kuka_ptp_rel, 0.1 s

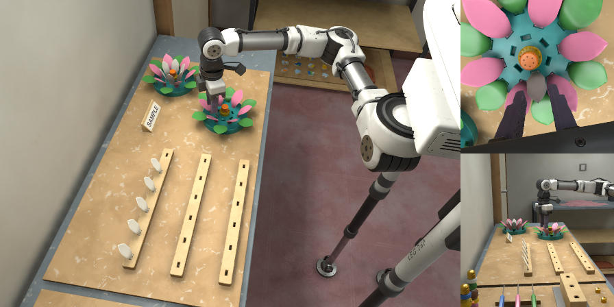R joints 78 93 -85 100 93 -95 -6, 694 -238 883, -1 -2 -100, -49 87 -1, 30. Torso joints 572. Base. Camera 534 580 1652, 7 -63 -77, -99 -16 4

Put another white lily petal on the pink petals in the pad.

PTP_REL {A1 -1.10, A2 0.92, A3 0.55, A4 -0.45, A5 1.02, A6 -0.68, A7 1.53}
